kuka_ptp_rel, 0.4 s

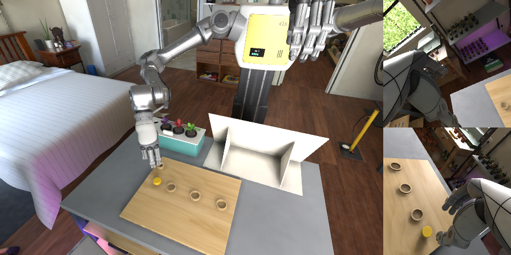R joints 29 60 -33 98 62 -55 7, 673 -396 151, -2 1 -100, 90 43 -1, 44, tips 14 21 134, 26 82 136, 7 82 135, -11 43 71. L joints 103 35 -62 94 71 -97 79, 676 -34 573, 0 0 -100, -100 0 0, 104, tips 9 10 133, 25 -112 135, 6 -113 135, -11 -113 131. Torso joints 916. Base. Camera 1154 -154 681, -78 -17 -60, -21 98 0

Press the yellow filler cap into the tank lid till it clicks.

R: PTP_REL {A1 -1.08, A2 -5.99, A3 -2.84, A4 -9.33, A5 -2.30, A6 6.21, A7 -5.17}
R: GRIP(44.0)
R: SET_thumb({thumb_x 0.7, thumb_y -2.0, thumb_z 0.2})
R: SET_middle({middle_x 0.0, middle_y -1.5, middle_z 0.1})
R: SET_ring({ring_x -0.3, ring_y 0.0, ring_z 0.9})
L: PTP_REL {A1 -0.04, A2 0.02, A3 -0.01, A4 -0.04, A5 -0.02, A6 0.05, A7 -0.05}
